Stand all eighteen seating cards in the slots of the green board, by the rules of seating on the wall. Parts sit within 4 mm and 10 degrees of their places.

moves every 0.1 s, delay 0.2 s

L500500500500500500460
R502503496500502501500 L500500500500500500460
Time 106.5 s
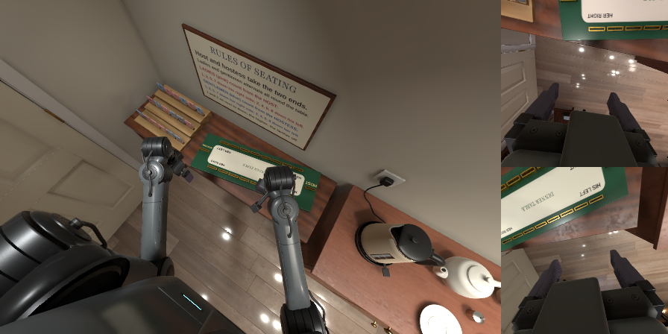C568 R515679290500600500583500445094e527646203 L425686317500600500583500445094e429649229

R505507491501505503500 L500500500500500500460
R511510483502509505500
R516513475502513507500 L500500500500500500460
R521514468501516507500 L500500500500500500460
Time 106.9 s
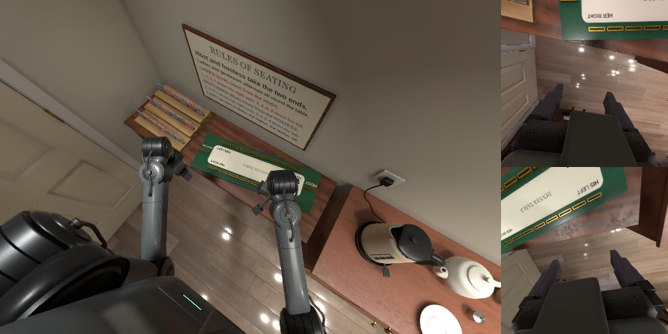C568 R517682286496600502579504439094e526647197 L425686318500600500583500445064e429649229

R525512463501517505500 L500500500500500500466
R528509459500517503500
R529507456499517501500
R529505455499516499500
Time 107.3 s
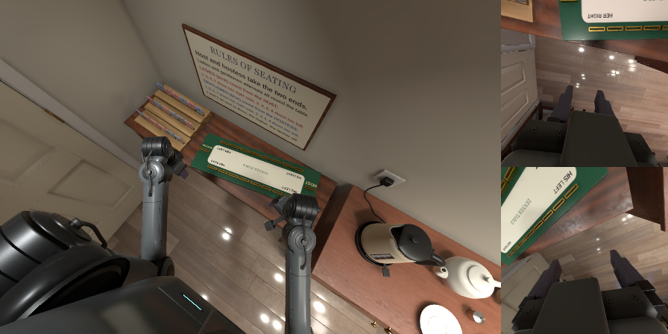C568 R528687270488599505560512421094e523650179 L425686318500600500583500445029e430649229

R528503453498515498500
R526500452497514498500
R525499452497513497500
R523498453497511496500
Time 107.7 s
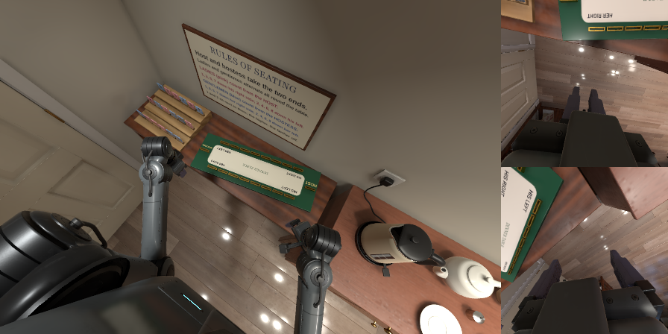C568 R540688249491599505540509409094e523648160 L425686318500600500583500445020e430649229

R520497455496510495500
R516496462496508495500
R513497471497506496500 L500500500
R507498483498504498500
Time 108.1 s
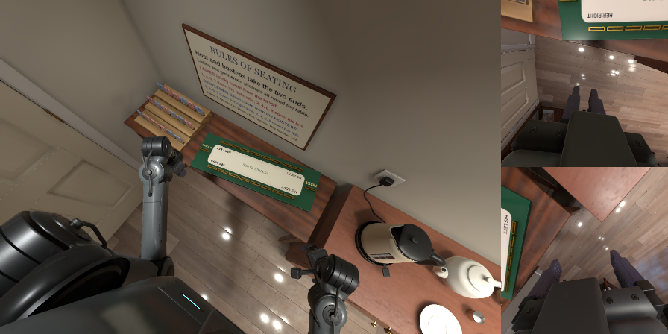C568 R549686230498600501526502404094e526644143 L425686317500600500583500445020e430649229

R502499494
hold
R500500500
hold
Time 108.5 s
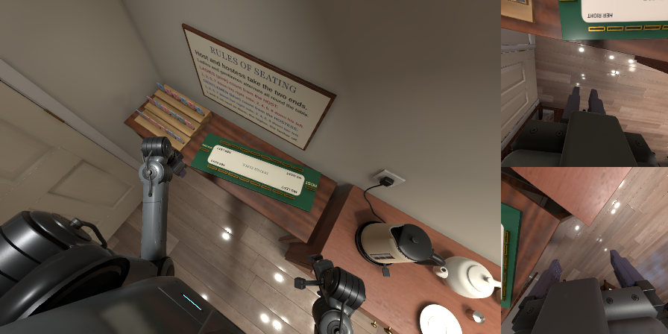C568 R551686226500600500523500403094e527642139 L425686318500600500583500445020e430649229

L498499502501499500500
L490496510504496502500
L483494520507490502500
L477492529509482502500
L472487538511475502500
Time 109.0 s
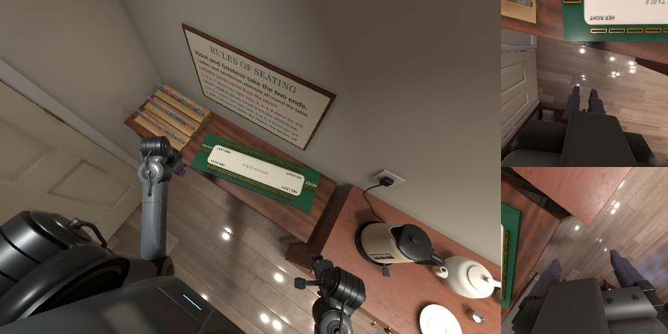C568 R551686225500600500523500403094e527642139 L422685321498600504586503449020e428649231

L469484544512470501500
L482492536507468497500e491501528
L499502525501467494500e499500528
L508506520497466492500
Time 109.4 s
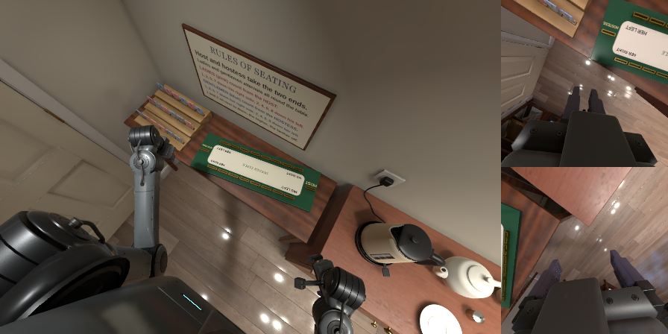C568 R550686225500600500523500403094e527642139 L410680337493598518599510487020e422650242

L508504520496465492500
L507502520496464494500e498497530
L506501519496465495500e499496528
R501500500 L505500517496467496500e499495527
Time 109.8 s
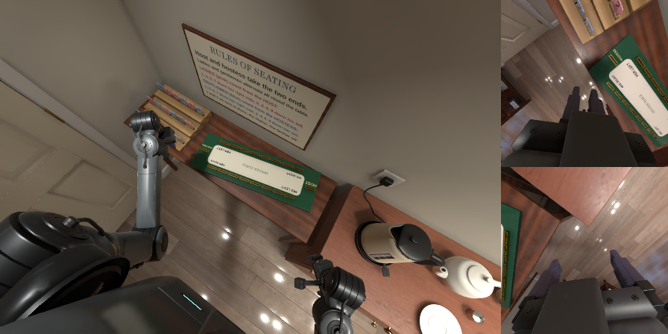C568 R551686226500600500523500403094e527642139 L413682347496599510592499539020e421649255

L504499516496470497500
L503498513497475497500
L502498510498480498500
L501498507498485499500
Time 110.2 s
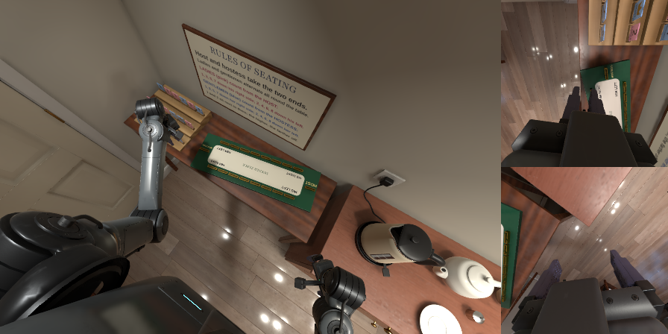C568 R551686226500600500523500403094e527642139 L415682354499600503563499577020e420647266

L500499505498491500500
L500499502499496500500
L500500500
hold
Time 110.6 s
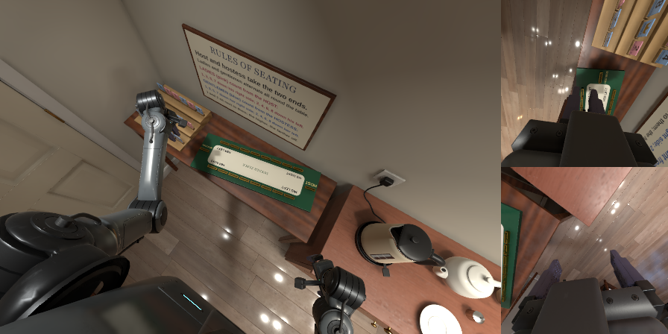C568 R551686226500600500523500403094e527642139 L415681357500600500547500588020e419646269

hold
hold
B504504499
B512511496
B521520492
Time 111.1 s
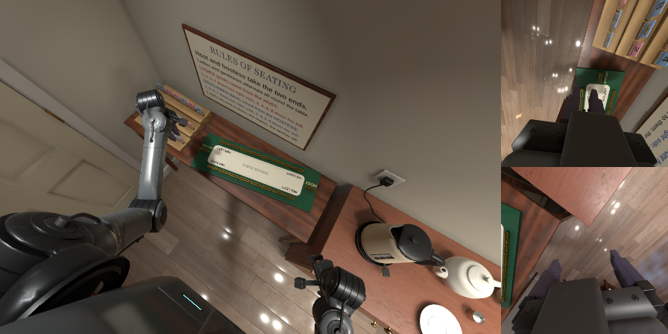C568 R551686225500600500523500403094e527642140 L415681357500600500547500588020e419646270

B530528488
B537534486
B542538484
B545541483
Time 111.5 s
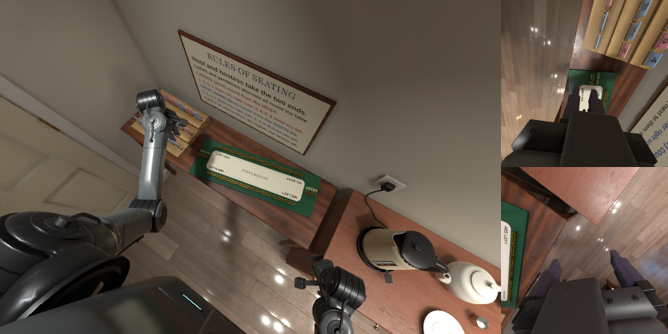C569 R555687230500600500521500402094e529643147 L421682363500600500548500588020e424646279

B545542483
B544540484
B540536485
B534531487
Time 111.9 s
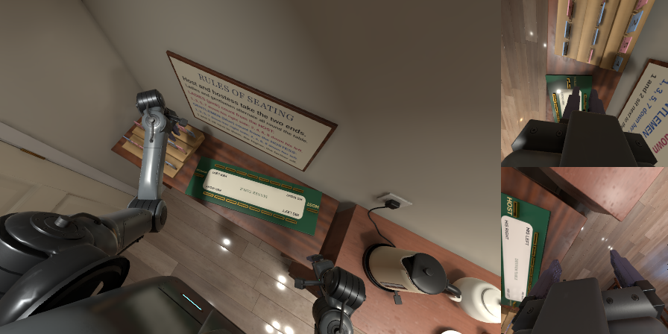C568 R553688235500600500522500402094e528644151 L419683367500600500548500588020e422648283

B526524490
L500501498 B517516493
B507507497
hold
